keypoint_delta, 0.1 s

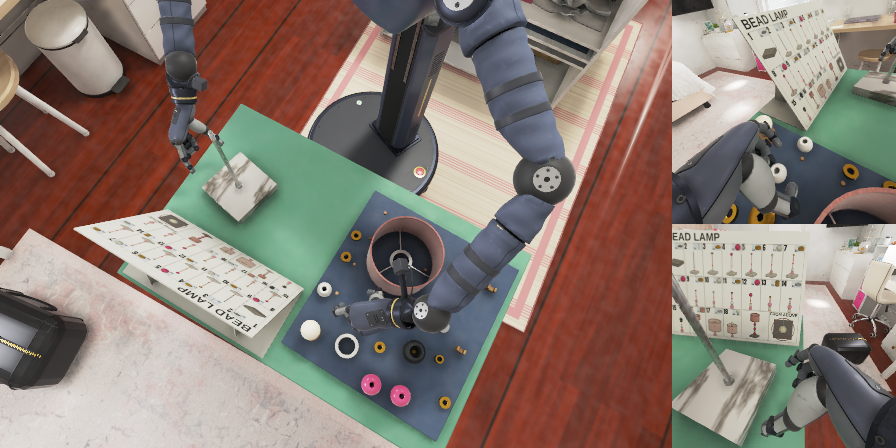R -334 1012 502, 44 82 -37, -64 0 -77, 59, tips 15 -4 125, 15 97 125, 6 43 75, -10 41 66, -22 39 59. L 49 994 132, -17 90 40, 92 0 39, 37, tips 16 -11 112, 15 -82 113, 7 -44 74, -10 -41 66, -21 -39 60. Base. Camera 1081, 0 95 30, 100 0 0

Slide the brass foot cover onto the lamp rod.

R500500500497500497503500503t500500500i500499500m500500500r500500500l500500500 L548511479502500498502500498t500500500i500500500m500500499r500501500l500500500
